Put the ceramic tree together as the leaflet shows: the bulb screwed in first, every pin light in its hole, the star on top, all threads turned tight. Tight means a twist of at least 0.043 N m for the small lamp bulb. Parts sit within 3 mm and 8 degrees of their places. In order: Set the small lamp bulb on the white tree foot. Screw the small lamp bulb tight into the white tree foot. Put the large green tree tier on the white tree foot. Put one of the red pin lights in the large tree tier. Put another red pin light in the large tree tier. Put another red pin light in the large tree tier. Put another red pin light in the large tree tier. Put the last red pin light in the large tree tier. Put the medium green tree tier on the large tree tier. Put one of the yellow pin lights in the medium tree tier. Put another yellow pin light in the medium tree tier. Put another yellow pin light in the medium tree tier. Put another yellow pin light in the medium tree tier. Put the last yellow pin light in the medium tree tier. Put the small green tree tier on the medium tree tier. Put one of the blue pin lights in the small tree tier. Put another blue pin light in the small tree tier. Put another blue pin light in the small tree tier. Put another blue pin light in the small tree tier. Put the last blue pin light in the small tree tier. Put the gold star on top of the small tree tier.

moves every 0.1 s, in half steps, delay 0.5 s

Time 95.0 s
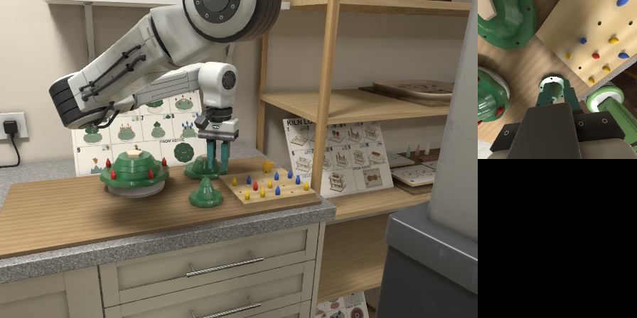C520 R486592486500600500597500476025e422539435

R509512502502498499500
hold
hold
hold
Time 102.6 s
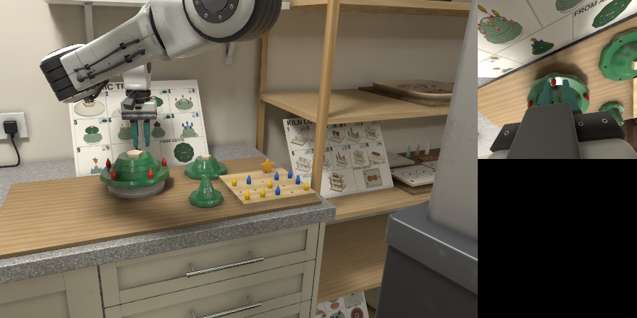C520 R426587520500600501599500515022e416526437

R604520512500490500500e536514537
R595520511500490500500e540516536
R576522508e535516527
R552520505502496499500e524514518
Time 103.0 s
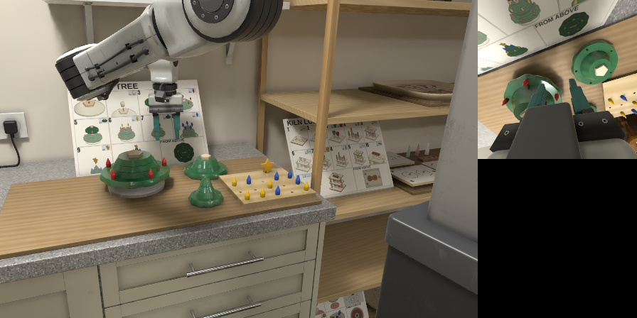C520 R446584523500600500598500522046e420526443

R526516503
R508512500
R500508500
hold
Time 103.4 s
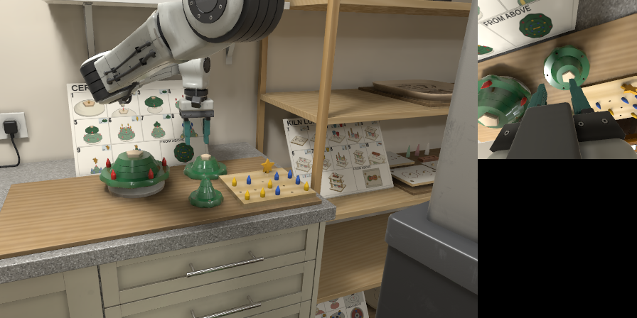C520 R465587526500600500596500528046e428529452

hold
hold
R500516500
R501532502
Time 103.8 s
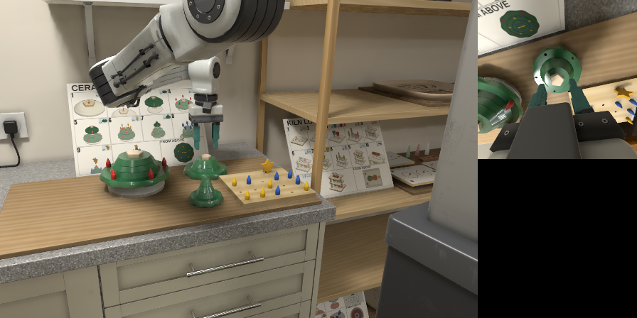C520 R472591526500600501595500530046e432531454

R502536499498500499500
R500526500498500501460
R500516500500500500460
R500508500502500499460
hold
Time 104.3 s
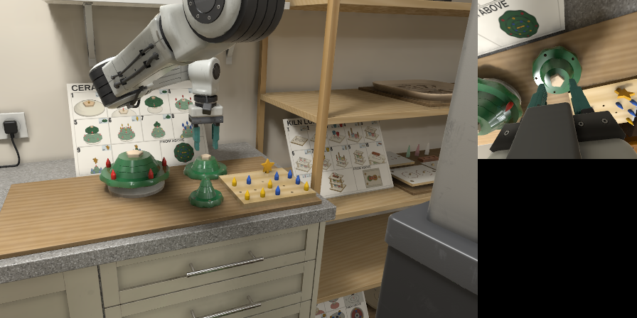C520 R472593527500600501595500530046e432532454

hold
R500498500500498500462
hold
hold
